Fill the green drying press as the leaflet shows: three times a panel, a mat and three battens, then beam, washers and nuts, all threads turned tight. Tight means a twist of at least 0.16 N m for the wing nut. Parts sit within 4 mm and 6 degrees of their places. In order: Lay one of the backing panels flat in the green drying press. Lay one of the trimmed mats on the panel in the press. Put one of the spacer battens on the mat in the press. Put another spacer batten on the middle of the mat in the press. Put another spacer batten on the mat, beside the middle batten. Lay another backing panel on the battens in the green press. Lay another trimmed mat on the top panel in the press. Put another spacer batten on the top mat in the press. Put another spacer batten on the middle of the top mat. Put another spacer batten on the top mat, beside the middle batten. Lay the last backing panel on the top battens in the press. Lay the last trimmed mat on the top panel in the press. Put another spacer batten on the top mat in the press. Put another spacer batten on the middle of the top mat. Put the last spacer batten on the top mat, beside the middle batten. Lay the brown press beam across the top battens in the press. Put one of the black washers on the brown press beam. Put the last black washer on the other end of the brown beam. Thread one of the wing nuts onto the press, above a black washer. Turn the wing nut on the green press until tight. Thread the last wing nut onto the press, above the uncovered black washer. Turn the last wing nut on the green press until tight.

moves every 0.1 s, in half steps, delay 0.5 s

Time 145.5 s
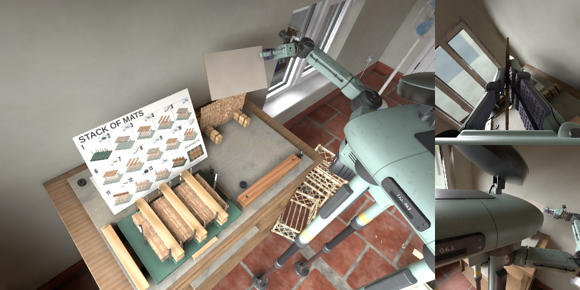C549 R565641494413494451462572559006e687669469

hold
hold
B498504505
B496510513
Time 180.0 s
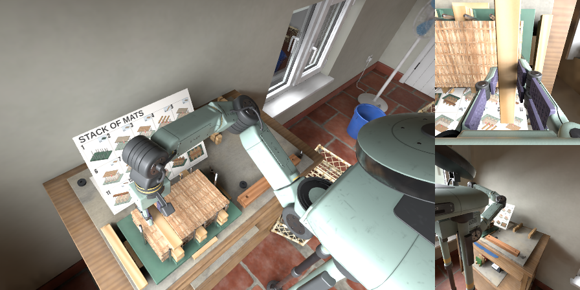C549 R477675338500600500425500434029e534636403

hold
hold
R500508500
R500518500
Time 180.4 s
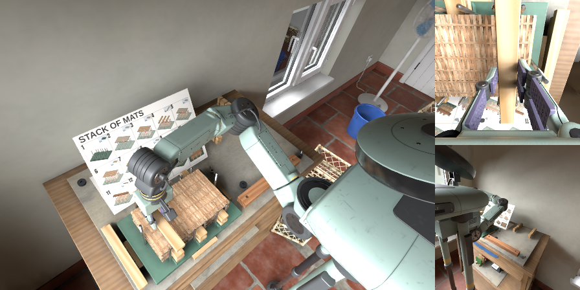C549 R477682338500600500426500433029e533640406

R500524500
R500522500
R500520500
R500516500
R500510500
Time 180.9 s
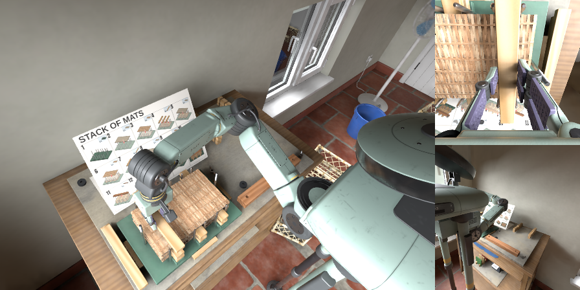C549 R477684338500600500426500433029e533641406

hold
hold
R500500500500500500513
hold
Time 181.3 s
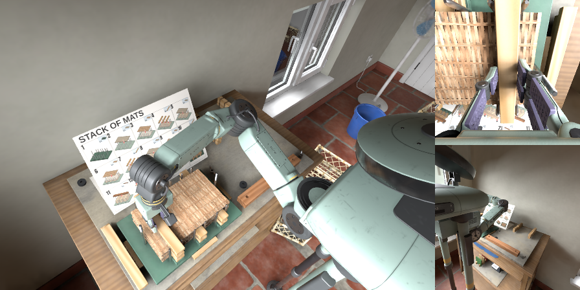C549 R477689338500600500426500433029e533643407

hold
hold
R500496500
R500476500
R499458504
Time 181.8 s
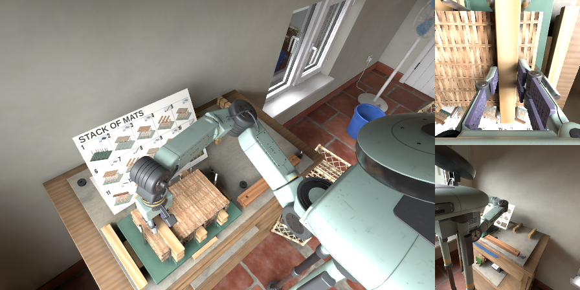C549 R477689338500600500426500433032e533644407

R491458521
R480470539502500499500
R464480543504502501500
R449484533507506502500
